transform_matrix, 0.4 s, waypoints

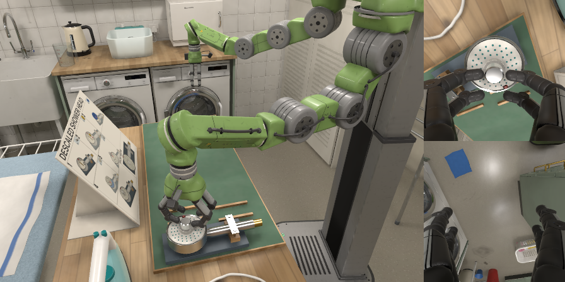R 580 -562 86, 0 0 -100, 0 100 0, 126, tips 18 -74 147, 18 74 147, -18 74 147, -18 -74 147. L 582 447 88, 0 0 -100, 95 -30 0, 29, tips 18 23 131, 18 -23 131, -18 -22 130, -18 22 130. Base. Camera 524 994 653, -1 -85 -53, -100 3 -2
right matrix: -1.000 0.000 -0.002 0.580 0.000 1.000 0.001 -0.562 0.002 0.001 -1.000 0.086; gripper: 0.126; thumb: 0.018 -0.074 0.147; index: 0.018 0.074 0.147; middle: -0.018 0.074 0.147; ring: -0.018 -0.074 0.147
left matrix: 0.304 0.953 -0.003 0.582 0.953 -0.304 0.001 0.447 0.000 -0.003 -1.000 0.088; gripper: 0.029; thumb: 0.018 0.023 0.131; index: 0.018 -0.023 0.131; middle: -0.018 -0.022 0.130; ring: -0.018 0.022 0.130
base: 0.000 0.000 0.000

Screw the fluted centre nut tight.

right matrix: -1.000 0.000 -0.001 0.580 0.000 1.000 0.001 -0.562 0.001 0.001 -1.000 0.086
left matrix: -0.597 0.803 -0.001 0.598 0.803 0.597 0.002 0.451 0.002 0.000 -1.000 0.088; gripper: 0.030
